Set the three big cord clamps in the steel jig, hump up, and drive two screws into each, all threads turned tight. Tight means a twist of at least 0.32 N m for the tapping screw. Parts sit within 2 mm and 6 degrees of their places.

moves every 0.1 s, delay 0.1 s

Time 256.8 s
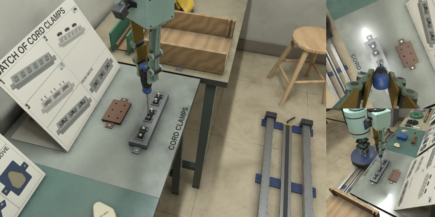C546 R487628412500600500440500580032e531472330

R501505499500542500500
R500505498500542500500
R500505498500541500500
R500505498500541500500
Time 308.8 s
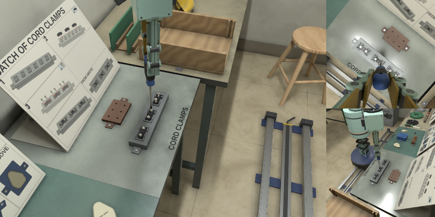C546 R490627418500600500461500592032e533474333

R499501501501460500500
R499502501501460500500
R499503501500471500500
R500506500500490500500
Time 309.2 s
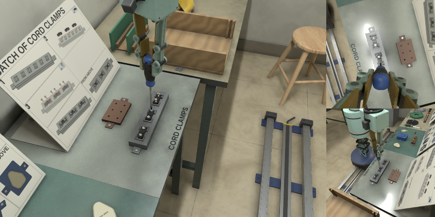C546 R489628419500600501419500558032e533474333

R500506500500510500500
R501505499500528500500
R501505499500537500500
R501505498500540501500
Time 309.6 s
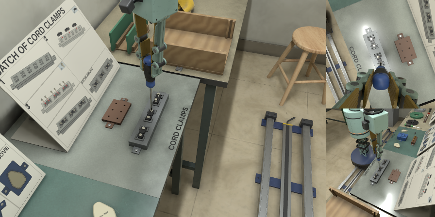C546 R489628419500600500442500581032e533474334

R501505498500541501500
R501505498500542500500
R500505498500542500500
R500505498500541500500
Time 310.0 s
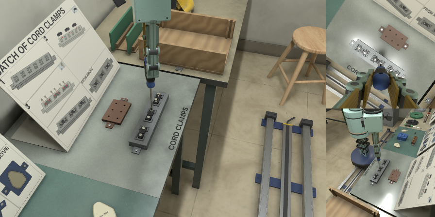C546 R490628418500600501499499600032e533474333

R500505498500541500500
R499505498500542500500
R499505498500542501500
R499505499500541501500
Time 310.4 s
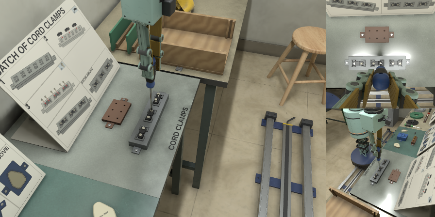C546 R489628417500600501556499583032e533473332

R499505499500541501500
R498505499500541500500
R498505499500541500500
R498505500500542501500
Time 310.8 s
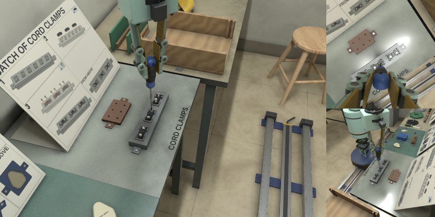C546 R489628416501600501593499536032e532473332

R499505500500542501500
R499505500500541501500
R498505500500541501500
R498505501500542501500
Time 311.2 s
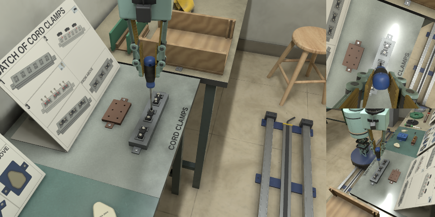C546 R488629416500600501599500483032e532473332

R498505501500542500500
R498505501500541501500
R499505501500541501500
R500505501500542501500
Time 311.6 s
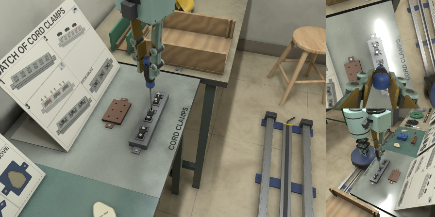C546 R487629417501600500566500425032e531474333

R499505501500542501500
R500505501501541501500
R499505502500541501500
R500505502500541501500
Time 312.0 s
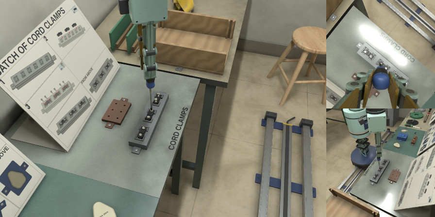C546 R487629418501600500510500401032e531475333

R500505502500541501500
R500505501500542501500
R500505501500542500500
R501505501500541500500
